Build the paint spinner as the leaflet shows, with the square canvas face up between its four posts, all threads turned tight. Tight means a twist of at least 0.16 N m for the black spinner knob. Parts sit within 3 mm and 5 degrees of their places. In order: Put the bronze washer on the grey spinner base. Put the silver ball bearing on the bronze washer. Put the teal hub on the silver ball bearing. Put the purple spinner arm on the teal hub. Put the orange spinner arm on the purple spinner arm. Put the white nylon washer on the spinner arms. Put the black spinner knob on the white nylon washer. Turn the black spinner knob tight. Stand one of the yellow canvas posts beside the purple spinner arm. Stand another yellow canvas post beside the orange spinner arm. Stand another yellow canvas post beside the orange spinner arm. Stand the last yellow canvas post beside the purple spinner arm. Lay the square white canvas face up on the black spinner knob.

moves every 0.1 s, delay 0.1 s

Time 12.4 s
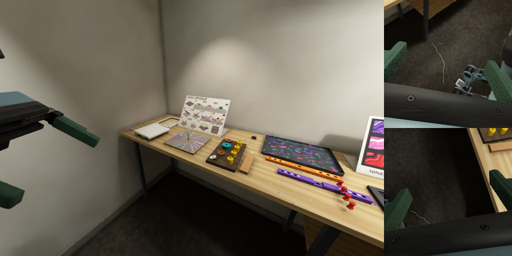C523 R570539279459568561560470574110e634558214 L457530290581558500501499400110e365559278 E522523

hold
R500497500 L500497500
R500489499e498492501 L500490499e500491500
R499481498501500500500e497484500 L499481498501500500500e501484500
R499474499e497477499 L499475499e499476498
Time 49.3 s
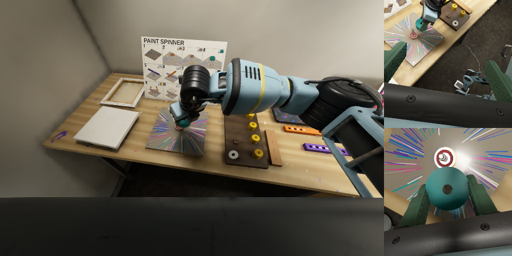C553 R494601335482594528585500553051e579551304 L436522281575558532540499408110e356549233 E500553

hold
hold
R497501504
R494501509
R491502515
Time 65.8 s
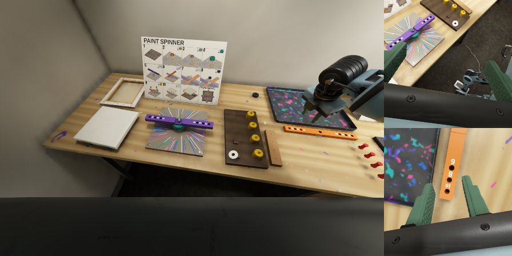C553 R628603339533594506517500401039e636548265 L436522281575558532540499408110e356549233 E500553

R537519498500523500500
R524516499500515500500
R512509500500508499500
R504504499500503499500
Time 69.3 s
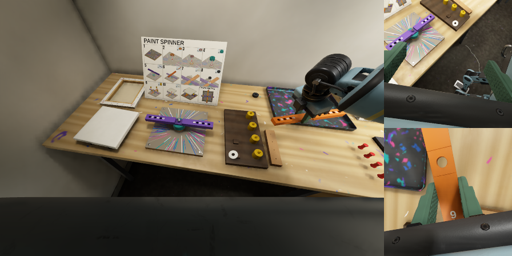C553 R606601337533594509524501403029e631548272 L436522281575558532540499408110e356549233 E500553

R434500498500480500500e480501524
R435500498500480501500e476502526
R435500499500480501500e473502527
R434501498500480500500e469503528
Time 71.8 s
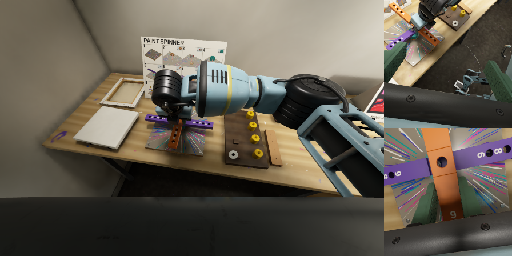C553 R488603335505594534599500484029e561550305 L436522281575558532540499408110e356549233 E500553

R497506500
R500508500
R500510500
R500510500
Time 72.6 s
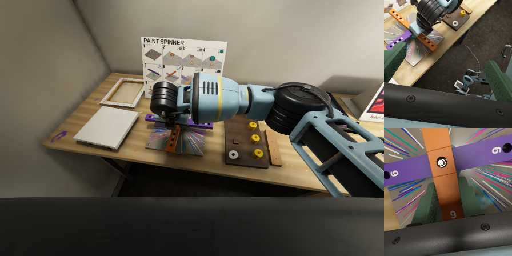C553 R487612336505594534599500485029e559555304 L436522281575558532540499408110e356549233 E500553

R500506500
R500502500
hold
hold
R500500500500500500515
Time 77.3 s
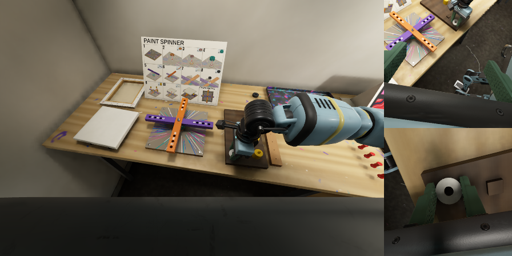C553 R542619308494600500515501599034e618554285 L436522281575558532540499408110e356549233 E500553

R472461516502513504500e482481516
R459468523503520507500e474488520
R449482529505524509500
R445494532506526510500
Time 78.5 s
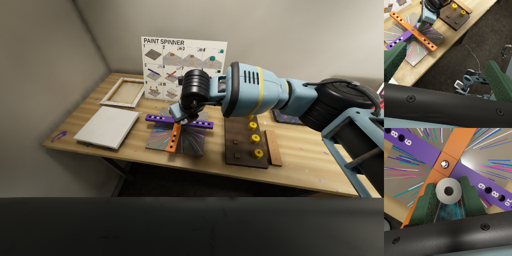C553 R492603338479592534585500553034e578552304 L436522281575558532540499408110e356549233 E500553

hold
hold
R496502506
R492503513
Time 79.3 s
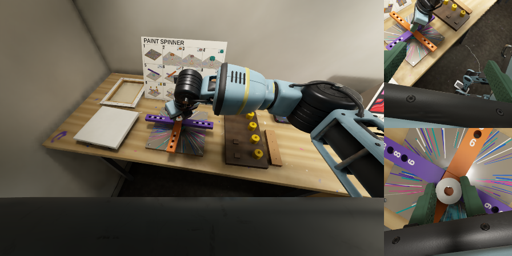C553 R487605345479592534585500553034e572554304 L436522281575558532540499408110e356549233 E500553

R500507500
R500507500
R500506500
R500504500
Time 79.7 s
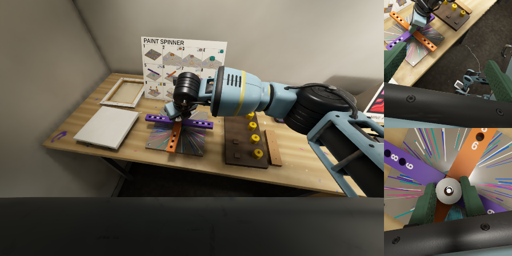C553 R487609345478591534585500553034e572555304 L436522281575558532540499408110e356549233 E500553

R500502500
hold
hold
R500500500500500500514
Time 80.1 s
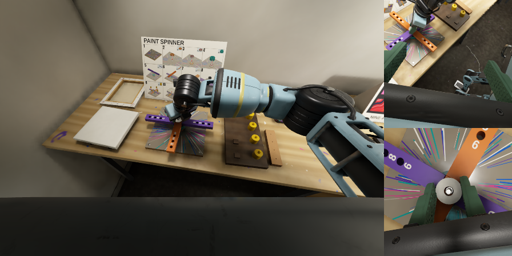C553 R487609345478591534585500553034e572556304 L436522281575558532540499408110e356549233 E500553

hold
hold
hold
R500499500
R500492500
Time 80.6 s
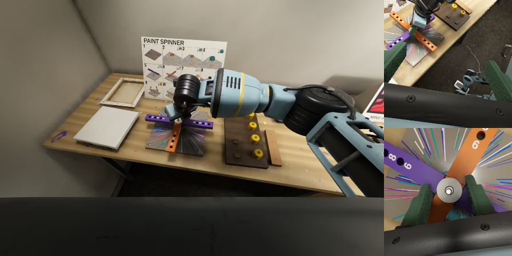C553 R487609345478591534585500553048e572556304 L436522281575558532540499408110e356549233 E500553

R503484500
R516479498499503500500
R532478495497507499500
R548483493495511499500
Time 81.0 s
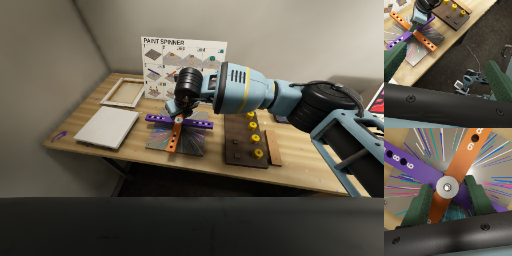C553 R490603344479592534586500551048e575553304 L436522281575558532540499408110e357549233 E500553

R558489492493513500500
R563493491493514499500e549492485
R564493491493514499500
R563492491493514499500
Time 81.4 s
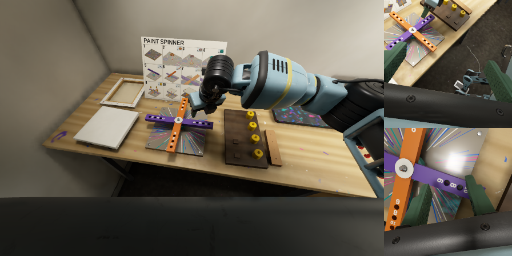C553 R517597341487595529595503532048e599548298 L436522282575558532540499408110e356550233 E500553

R563493490493514499500
R563492490493514499500
R563492491493514499500
R563493491493514499500e537492470
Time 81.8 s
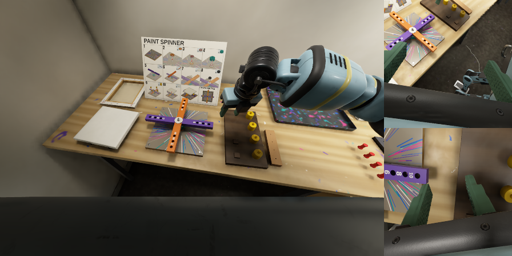C553 R545594336493597521599505511048e618547286 L436523282575558532540499408110e356550233 E500553

R562492490493514499500
R562492490493514499500
R563491491494514499500
R563492491494514499500
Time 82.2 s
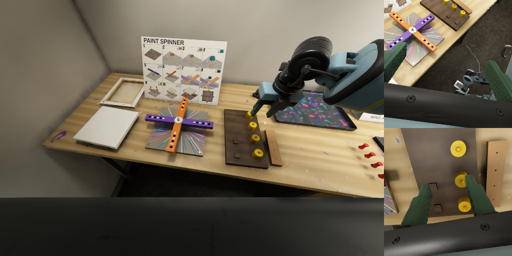C553 R569590332497599513600505491048e629544275 L436522281575558532539499408110e356549233 E500553

R561492491493513499500
R556493491493512499500
R549494492495511499500e512494478
R535495495497508499500
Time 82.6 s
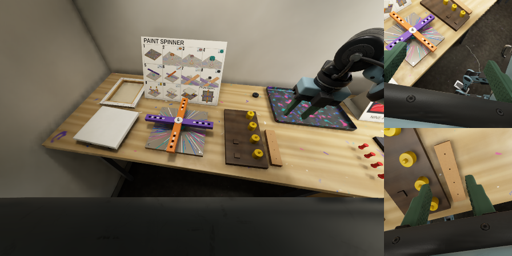C553 R596587328499600504596502471048e638543262 L436522281575558532540499408110e356549233 E500553

R522497497497505499500
R511499498
hold
hold
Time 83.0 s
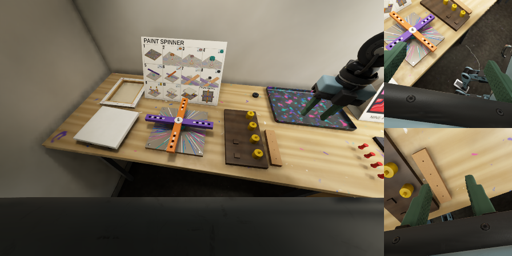C553 R607585326500600500593500463048e640542258 L436522281575558532540499408110e356549233 E500553

hold
B503499503
B514495512
B529491523
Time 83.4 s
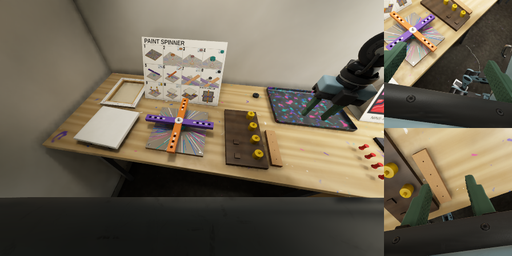C552 R607585326500600500593500463048e641542260 L436522281575558532540499408110e357549234 E500553

R501503505 B543488533
B551487539
B552486540
B547487537
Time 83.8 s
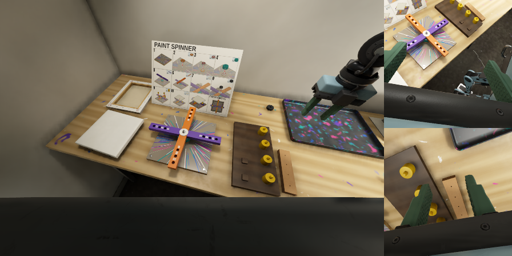C553 R607585326500600500593500463048e640542258 L436522281575558532540499408110e356549232 E500553

B537490530
B523494519
B508498507
hold
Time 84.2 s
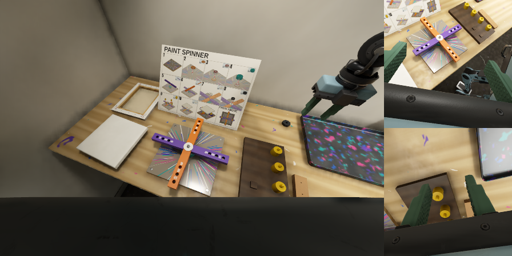C553 R607586326500600499593499463048e640542257 L436522281575558531539498408110e356549232 E500553

R499498496501501500500
hold
hold
hold
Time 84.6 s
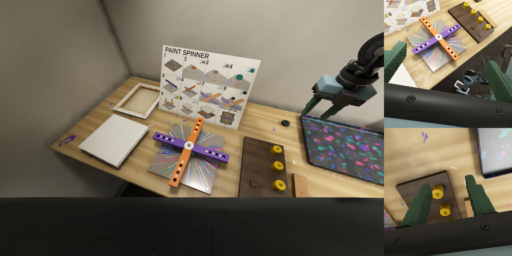C553 R607585326500600500593500462048e640542258 L436522281575558532540499408110e356549233 E500553

hold
R500499499
hold
hold
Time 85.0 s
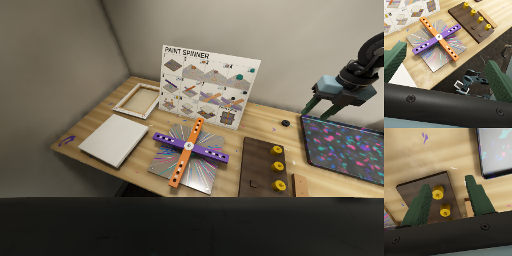C553 R607585326500600500593500462048e640542258 L436522281575558532540499408110e356549233 E500553

R502505505500501500500
R503511510500502500500
R506520518500504500500
R508527527500506500500
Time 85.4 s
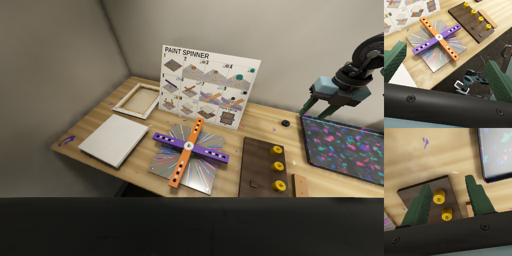C553 R608588329500600500592500460048e639543260 L436522281575558532540499408110e356549233 E500553

R510534533500507500500
R511538537500507500500
R511536534500507500500
R510531529501507500500
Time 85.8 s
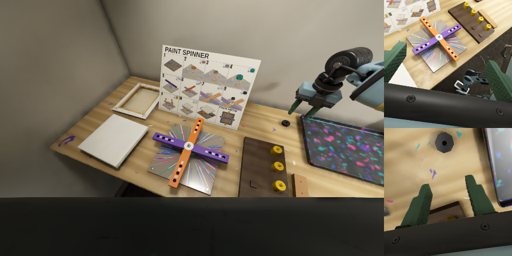C553 R613605345500600499586500450048e632549271 L436522281575558532540499408110e356549233 E500553

R507522521501505500500
R504514514501503500500
R502506507
hold
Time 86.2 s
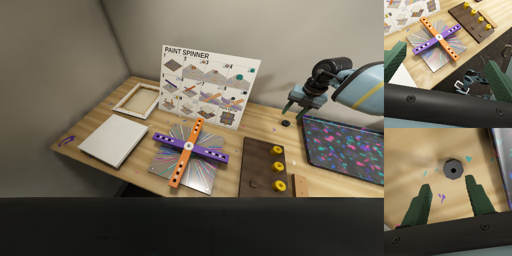C553 R615612352500600500584500445048e627552276 L436522281575558532540499408110e356549233 E500553

hold
R503504499500494499500
R505511498500489499500
R505520497500489500500
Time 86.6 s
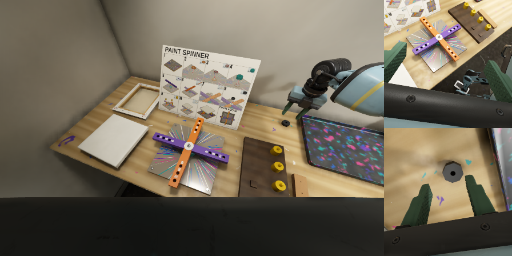C553 R617615351501600500588499452048e628553276 L436522281575558532540499408110e356549233 E500553

R504525497501492500500
R503525499501496500500
R501522500
R499514500
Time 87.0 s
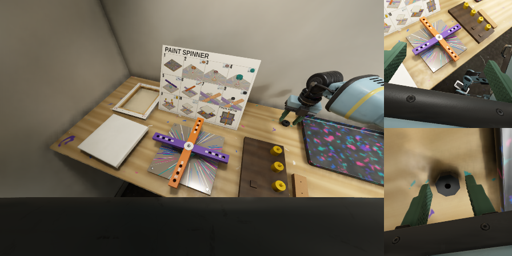C553 R618625351500600501591500459048e627557276 L436522281575558532540499408110e356549233 E500553

R499506500
R500501500
hold
R500500500500500500460
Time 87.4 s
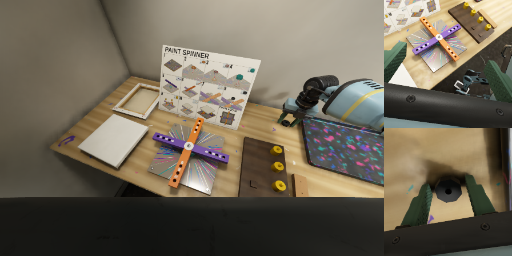C553 R618627351500600501591500459048e627557276 L436522281575558532540499408110e356549233 E500553

R500500500500500500460
R500500500500500500460
hold
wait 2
R500491500 L505496501502502496500
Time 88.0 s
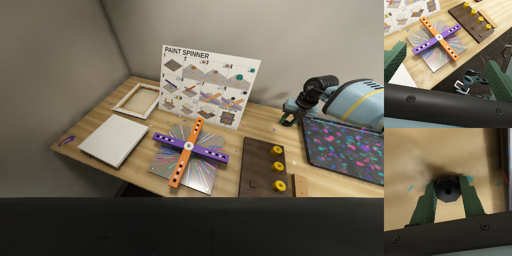C553 R618627351500600501591500459032e627557276 L436522281575558532540499408110e356549233 E500553

R499481500 L512490502504504491500
R493467499500498500500e504484499 L521481504506507485500
R484457496499496500500e504480499 L527474507509509479500
R472453492499493500500 L528466510511509474500
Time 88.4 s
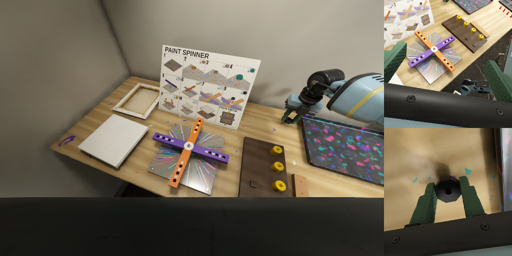C553 R615616350500600501592500461032e629551275 L443516283586542529532500405110e357553236 E500553

R460457489499490500500 L526461513511508470500
R450467487500488500500 L521457516511505469500
R442478486500486500500 L514456521511502468500
R439484485499486500500 L505456526509498467500
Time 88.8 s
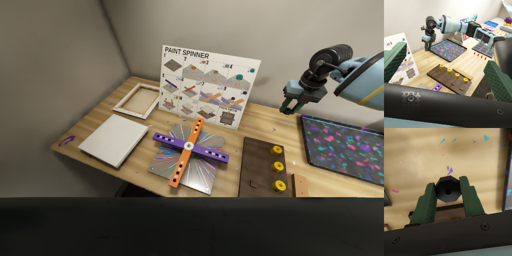C553 R597599345501600501597499476032e628547276 L453499289597497523524505403110e363563249 E500553

R439486484499486501500 L497459531507495467500
R439486484499485501500e482493519 L490464536504492469500
R439486485500485500500e478492521 L485470538501491471500
R439486484500485500500e474493523 L481479538499490475500
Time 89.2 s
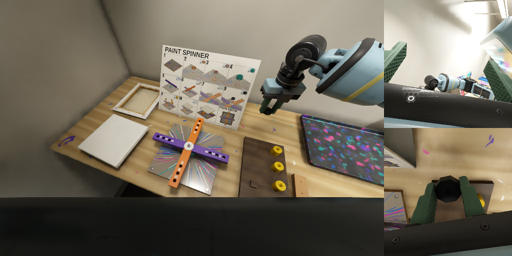C553 R569593339500600500600500499032e620544284 L452482304582451529533500406110e369570259 E500553

R440487484499486501500 L479487537496489478500
R444489485499487501500 L477493537494488481500
R450488488500488500500 L474498537492487483500
R463491491500491500500 L469507540489486483500
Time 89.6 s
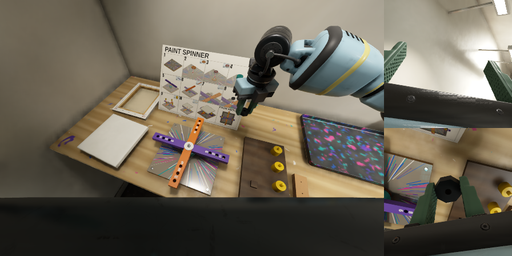C553 R544587332500600500598500520032e607542294 L442477320557431544546482413110e364561255 E500553

R477495494500495500500 L465514543486484484500
R490498497500498501500 L464523544482483487500
R498499500500499501500 L464532541479483489500
R500500500 L465540535477484492500
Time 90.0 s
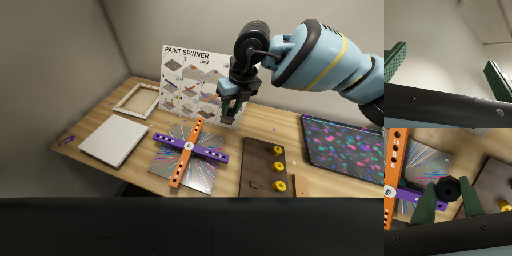C553 R535585330500600500596500526032e603541296 L427485338528434570558453433110e361552250 E500553

L466546529475485495500
R500500500 L468550522474487497500
L471553516473488499500
L473555509472490502500
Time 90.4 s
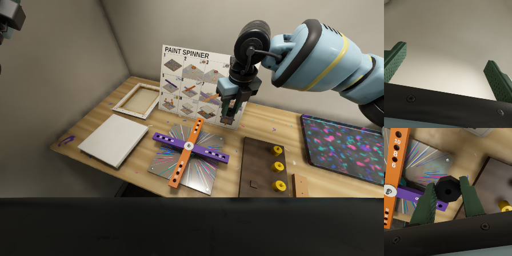C553 R535585330500600500596500527032e603541296 L412505350506464593564430469110e359548244 E500553

L475557503472491504500
L477558496471493505500
L478559490470494506500
L479559483469495507500
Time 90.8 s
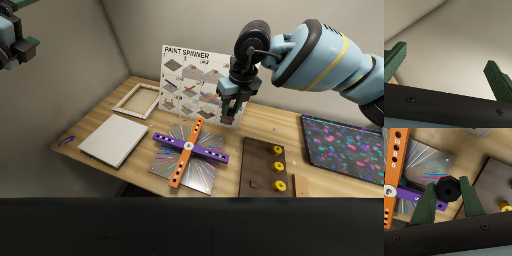C553 R535585330500600500596500527032e603541296 L401531350494507600570429509110e357545236 E500553

L480561477468497508500
L482559470467499509500
L483556464466501510500
L485552458466502510500
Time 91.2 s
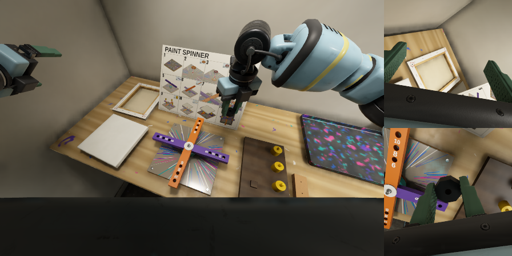C553 R535585330500600500596500527032e603541296 L392557338486551585577452542110e356542229 E500553

L486548455466503510500
L487541455468504509500
L489533458472504508500
L492522468479503506500
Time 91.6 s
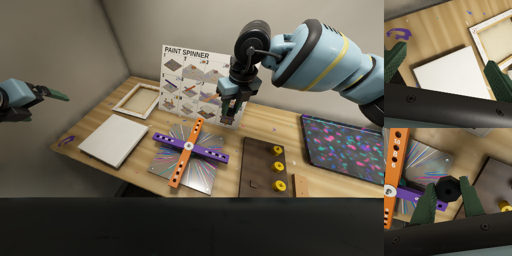C553 R535585330500600500596500527032e603541296 L386576319480583552584487553110e355541226 E500553

L495514479487502504500
L498507491494501502500
L500502498498500500500
hold
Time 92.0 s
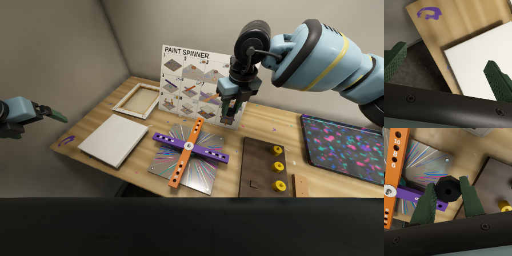C553 R535585330500600500596500527032e603541296 L385582311477590538586500552110e355541226 E500553

hold
L500500500 B499500500
B494504500
B483510500
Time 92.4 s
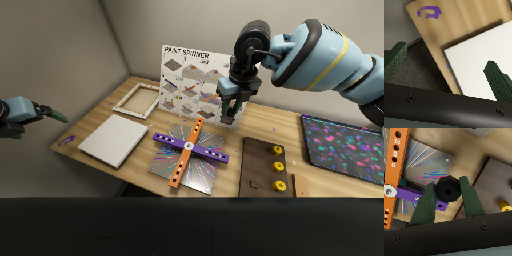C553 R535585330500600500596500527032e602541295 L385582311477590537586500552110e355541225 E500553

B471517500
B461523500
B455528499
B450531499
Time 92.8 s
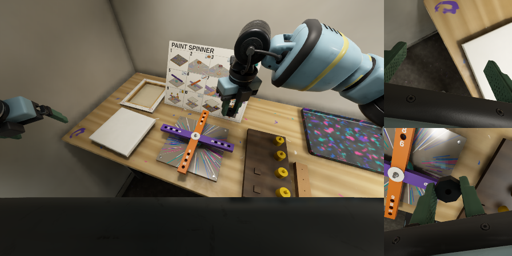C553 R535585330500600500596500527032e603541296 L385582311477590538586500552110e355541226 E500553

B449531500
B450530500
B455528499
B462523499
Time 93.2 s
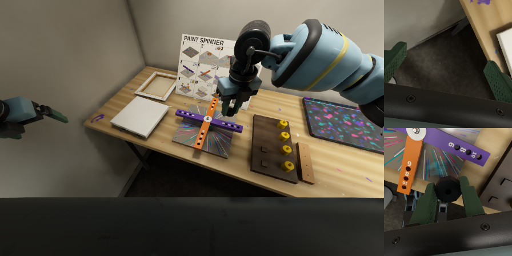C552 R535585330500600500596500527032e603541297 L385582311478590538586500552110e356541227 E500553

B471517500
B483510500
B494504500
hold
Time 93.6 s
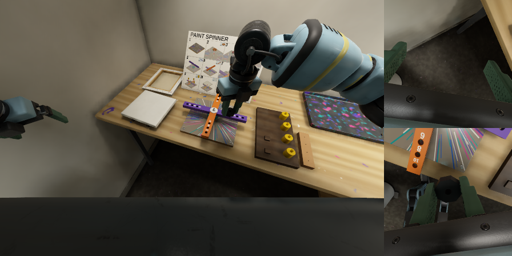C552 R535585330500600500596500527032e603541297 L385582311478590538586499552110e356541227 E500553

hold
hold
hold
hold
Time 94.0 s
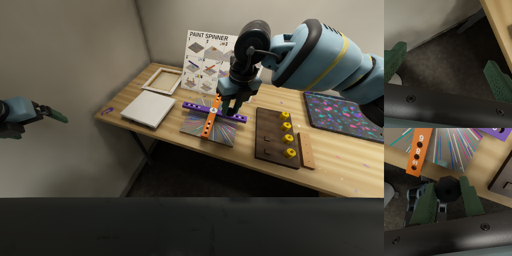C553 R535585330500600500596500527032e603541296 L385582311477590538586500552110e355541226 E500553

hold
R500500501500499500500
R500500504500494500500
R499500509500488500500
